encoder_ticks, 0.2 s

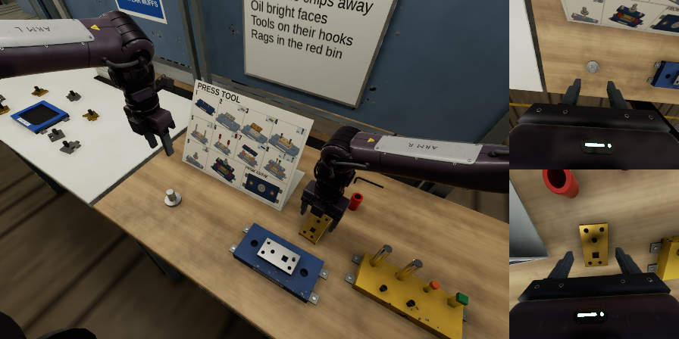R joints 92 20 -117 82 -64 5 0, 515 -98 51, 0 0 -100, -46 -89 0, 80. L joints 123 43 -137 81 -71 27 104, 554 349 222, 0 0 -100, -34 -94 0, 49. Torso joints 799. Base. Camera 135 16 668, 65 12 -75, 18 -98 0
3090,2275,720,2978,1320,2104,2050,80,3451,2532,492,2973,1242,2353,3227,49,799,0,0,2048

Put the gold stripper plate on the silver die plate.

3084,2274,720,2975,1322,2099,2047,80,3451,2532,492,2973,1241,2353,3227,49,799,0,0,2048
